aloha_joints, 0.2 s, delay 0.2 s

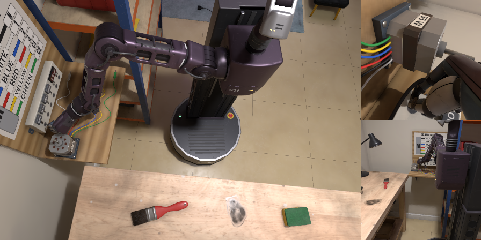R joints 2 116 -72 95 -18 -39 98, 230 -728 76, -17 -84 -51, 98 -19 0, 0, tips 13 30 105, 15 47 107, 6 38 55, -8 35 49, -18 35 45. Torso joints 677. Base. Camera 522 -292 998, -32 6 -94, 2 100 6
[0.031, 2.028, -1.256, 1.663, -0.322, -0.680, 1.715, 0.00, 0.013, 0.030, 0.105, 0.015, 0.047, 0.107, 0.006, 0.038, 0.055, -0.008, 0.035, 0.049, -0.018, 0.035, 0.045, 0.677, 0.000, 0.000, 0.000]

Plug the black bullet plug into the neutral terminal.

[0.045, 2.014, -1.272, 1.615, -0.349, -0.647, 1.737, 0.01, 0.016, 0.056, 0.093, 0.019, 0.020, 0.094, 0.006, 0.038, 0.053, -0.008, 0.036, 0.047, -0.018, 0.035, 0.043, 0.677, 0.000, 0.000, 0.000]
